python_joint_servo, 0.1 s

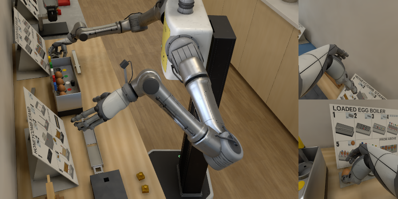R joints 21 47 -26 80 55 -36 39, 712 -409 85, 17 50 -85, 96 -26 4, 50, tips 13 18 134, 26 84 136, 6 84 136, -11 44 71. L joints -26 66 61 136 -117 77 -76, 428 477 495, 74 -36 -56, -41 -91 5, 104, tips 9 10 133, 25 -112 135, 6 -113 135, -11 -113 131. Torso joints 850. Base. Camera 295 1324 1267, -7 -76 -65, -100 4 6
right.servo_j([0.374, 0.817, -0.446, 1.401, 0.960, -0.620, 0.686])
right.gripper.move(0.050)
right.move_thumb(0.013, 0.018, 0.134)
right.move_index(0.026, 0.084, 0.136)
right.move_middle(0.006, 0.084, 0.136)
right.move_ring(-0.011, 0.044, 0.071)
left.servo_j([-0.455, 1.159, 1.057, 2.371, -2.048, 1.345, -1.335])
left.gripper.move(0.104)
left.move_thumb(0.009, 0.010, 0.133)
left.move_index(0.025, -0.112, 0.135)
left.move_middle(0.006, -0.113, 0.135)
left.move_ring(-0.011, -0.113, 0.131)
torso.move(0.850)
base.move(0.000, 0.000, 0.000)

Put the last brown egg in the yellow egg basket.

right.servo_j([0.375, 0.809, -0.450, 1.386, 0.962, -0.610, 0.676])
right.gripper.move(0.044)
right.move_thumb(0.014, 0.022, 0.134)
right.move_index(0.026, 0.080, 0.136)
right.move_middle(0.006, 0.080, 0.136)
right.move_ring(-0.011, 0.044, 0.070)
